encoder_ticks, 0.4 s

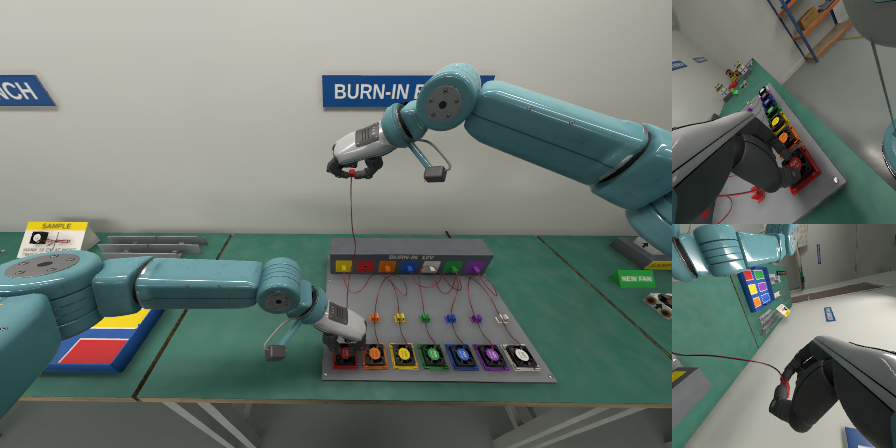R joints 111 30 -81 89 92 -51 -38, 607 -28 317, 58 6 -81, 1 100 8, 1, tips 17 34 106, 19 56 108, 7 45 63. L joints 86 28 -98 110 79 -41 -10, 393 -21 29, 0 -4 -100, 0 100 -4, 7, tips 16 -31 124, 16 -61 125, 6 -44 74. Torso joints 256. Base. Head 0 37. Camera 174 1 517, 80 0 -60, 0 -100 0
3306,2388,1124,3060,3096,1462,1618,1,17,34,106,19,56,108,7,45,63,3022,2372,930,3294,2950,1577,1935,7,16,-31,124,16,-61,125,6,-44,74,256,0,0,2048,2049,2467

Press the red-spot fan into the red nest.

3305,2386,1125,3054,3100,1461,1612,0,17,41,103,21,46,101,7,45,63,3003,2366,920,3275,2941,1588,1922,7,15,-31,124,15,-64,125,6,-44,74,255,0,0,2048,2049,2467
